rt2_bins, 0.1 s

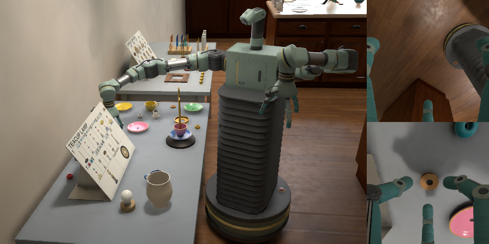R 491 -632 788, 0 0 -100, -99 14 0, 51, tips 0 -34 147, 29 17 147, -29 17 147. L 503 257 1071, 0 0 -100, 0 -100 0, 142, tips 0 82 147, 71 -41 147, -71 -41 147. Base. Camera 1780 495 1704, -78 -42 -47, -46 89 -3

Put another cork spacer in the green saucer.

0 127 129 122 128 128 128 161 128 128 128 128 128 128 128 128 128 128 128 128 128 128 128 0 128 128 128 128 128 128 128 128 128 128 128 128
